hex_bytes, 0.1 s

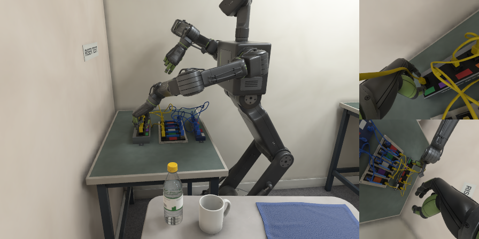R -55 208 1337, -45 70 56, -41 40 -82, 29, tips 15 25 125, 24 68 126, 6 69 126, -10 40 66, -21 39 60. L -200 471 1145, -1 100 2, 99 1 13, 17, tips 15 -25 124, 15 -70 125, 7 -45 68, -10 -42 59, -22 -41 54. Base. Camera 553, 0 35 94, 100 1 0

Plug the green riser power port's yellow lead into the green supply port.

7FE802802800800800B308008008008008008008008008008008008008008008008048007D3800800800D31800800800800800800800800800800800800800800800800800800
